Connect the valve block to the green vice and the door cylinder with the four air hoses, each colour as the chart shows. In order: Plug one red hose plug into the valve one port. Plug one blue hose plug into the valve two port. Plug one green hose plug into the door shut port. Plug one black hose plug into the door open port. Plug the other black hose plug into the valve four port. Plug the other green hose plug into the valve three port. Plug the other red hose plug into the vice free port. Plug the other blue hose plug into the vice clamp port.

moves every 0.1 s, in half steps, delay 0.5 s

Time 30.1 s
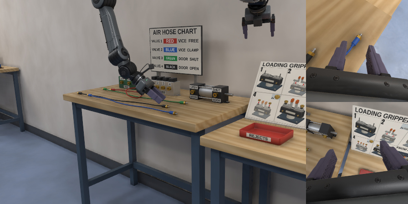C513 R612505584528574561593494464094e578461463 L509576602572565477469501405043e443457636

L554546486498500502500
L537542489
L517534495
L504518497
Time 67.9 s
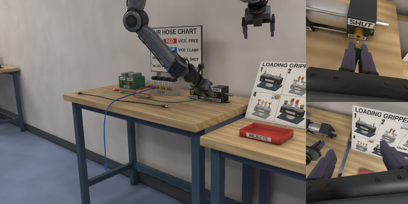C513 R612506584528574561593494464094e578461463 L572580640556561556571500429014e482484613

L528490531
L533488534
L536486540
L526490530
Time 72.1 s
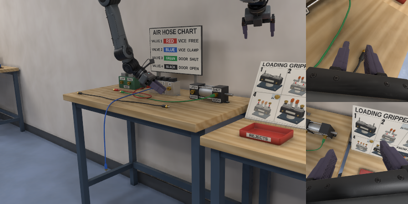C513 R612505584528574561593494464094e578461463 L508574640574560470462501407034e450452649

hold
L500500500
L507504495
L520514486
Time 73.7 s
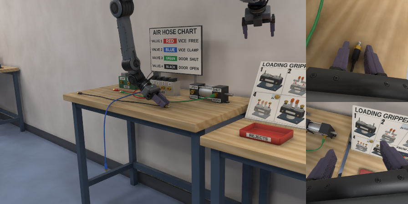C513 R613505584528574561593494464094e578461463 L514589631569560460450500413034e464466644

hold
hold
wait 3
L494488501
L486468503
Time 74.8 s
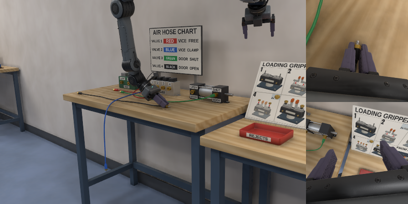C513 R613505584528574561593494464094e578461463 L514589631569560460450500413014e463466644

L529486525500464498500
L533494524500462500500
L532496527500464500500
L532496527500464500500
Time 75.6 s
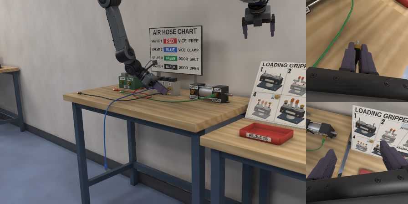C513 R612506584528574561593494464094e578461463 L516574639578561484480500402014e448454646

L530498527500462500500
L529498525500462500500
L527496525500464500500
L527496525500464500500
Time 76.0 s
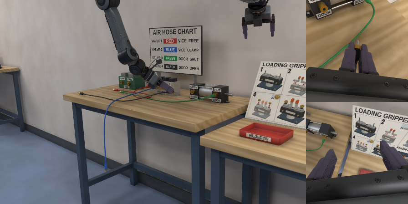C513 R612505584528574561593494464094e578461463 L523573645579561506508500400014e447457641

L528500527500464500500
L532504531500464502500
L535512536500468502500
L542524539500476500500
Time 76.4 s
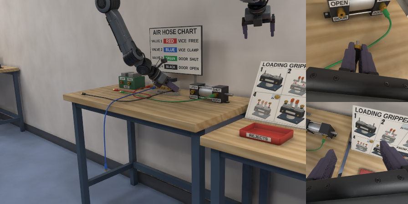C513 R612506584528574561593494464094e578461463 L530573651574561528536500407014e448461636

L540532537500484500500
L533530532
L520522521500498500500
L508510509500498500500
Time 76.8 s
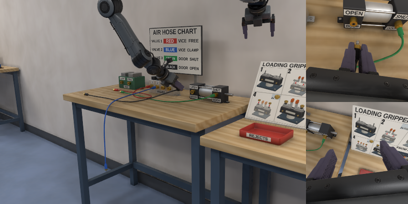C513 R612506584528574561593494464094e578461463 L536573657563562547560500420014e452467630

hold
hold
hold
L508498509502500498500
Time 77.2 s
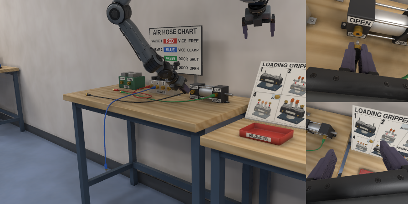C513 R613505584528574561593494464094e578461463 L545579665556561555570500429014e463474627

L513496516504500497500
L518496519
L518496519
L521494523
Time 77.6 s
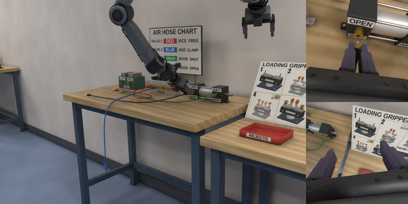C513 R612506584528574561593494464094e578461463 L546580666556561556571500429014e464475627

L528490531502500498500
L533486536
L536484542
L521488526
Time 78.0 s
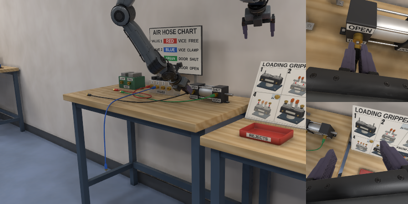C513 R612506584528574561593494464094e578461463 L548580669556561556571500429014e466476627

L511492514
L503496504
L498498498
L497498496
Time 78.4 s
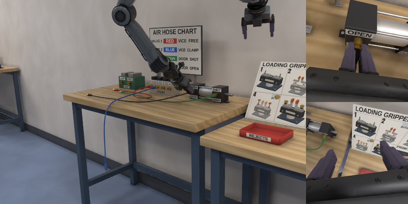C513 R612506583528575561593494464094e578461463 L550580671555563555570500429014e468476629

hold
hold
L497498496502500500520
hold
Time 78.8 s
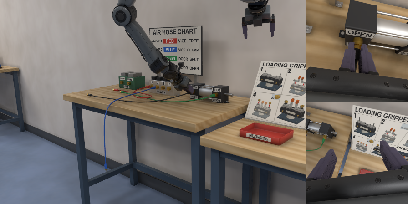C513 R612505584528574561593494464094e578461463 L550580671556561556570500429014e468476629

hold
hold
hold
hold
hold
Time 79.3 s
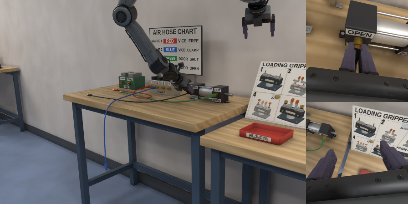C513 R613505584528574561593494464094e578461463 L550580671557560557571500429014e468476628

hold
R500494502506502497500 L497490496
R501484506514504489500 L490470492
R501476506519506484500 L474452493500498500500
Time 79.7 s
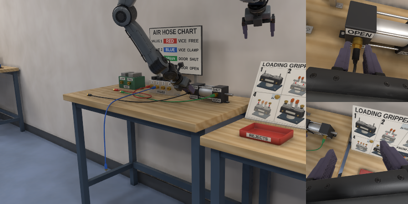C513 R612505584528574561593494464094e578461463 L550580671557560557571501429034e468476628

R503472507525508479500 L455440496500492500500
R505468507526508477500 L439442510500484500500
R503466507526508477500 L419452524500478498500e445460512
R503466507526508475500 L409460534500474498500
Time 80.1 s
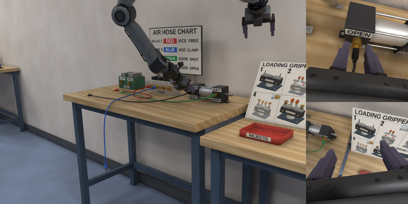C513 R613504584532570564592492463094e576459462 L549577670557560557570501429034e465475629

R501466508525506473500 L403462537500472500500
R503464507525506473500 L403462537500470500500
R503466507525504473500 L403464537502470500500
R501466506523504473500 L403464537502470500500
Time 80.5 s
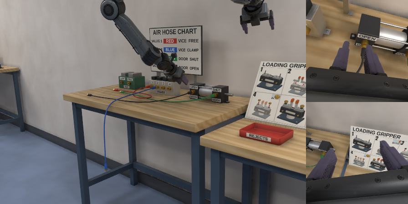C513 R613498586544553572589486456094e571456461 L538566671552560561576500436034e454469631

R501464506523504471500 L403464535500470500500
R501464506523502471500 L401462537500472502500
R501464506521502472500 L403462537500472502500
R499466506519502472500 L404464532500470500500
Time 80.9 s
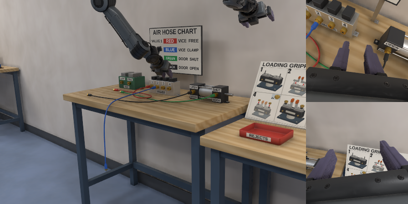C513 R614490587556528578583478449094e568454460 L517557679537560571589500454034e443459633

R497470505518500474500 L402462533500470500500
R498478502513500481500 L403462535500472500500
R500490502 L403464535500472500500
L402464533500470500500
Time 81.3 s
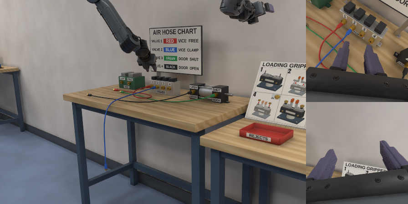C513 R614482588561501579576470442094e568455461 L494549687520560577597500474034e435449635

L402464531500470502500
L402462533500470502500
L402462533500470500500
L402462533500472500500
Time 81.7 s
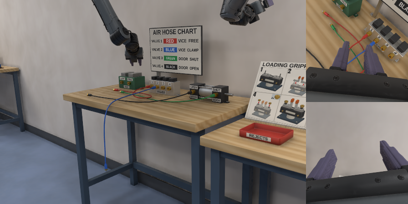C513 R614476589560483578570464438094e570458463 L473540694503560580600500497034e430436639

L402462531500472500500
L404464528500470500500
L404464530498470500500
L402464529498470500500
